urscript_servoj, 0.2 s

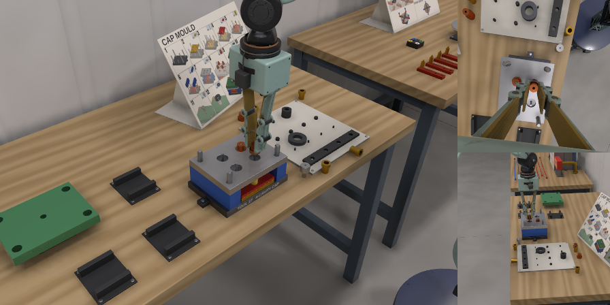R joints 49 31 107 0 42 131, 502 -545 132, 0 0 -100, 0 100 0, 21. Torso joints 56. Camera 1166 99 780, -53 -60 -60, -75 66 0
servoj([0.8568, 0.5400, 1.8696, -0.0007, 0.7311, 2.2850])
rq_move(225)
set_torso([0.056])

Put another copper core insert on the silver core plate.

servoj([0.8569, 0.5451, 1.8733, -0.0006, 0.7222, 2.2850])
rq_move(255)
